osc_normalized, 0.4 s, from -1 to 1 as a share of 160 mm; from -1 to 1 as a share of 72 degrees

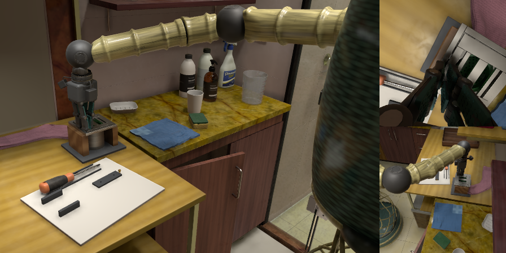R 919 17 120, 2 1 -100, 0 -100 -1, 7. Base. Camera 61 724 635, 48 -76 -43, -83 -56 6

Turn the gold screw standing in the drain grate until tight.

[-0.033, -0.066, -0.001, -0.002, -0.001, -0.611, 1.00, 0.000, 0.000, 0.000]
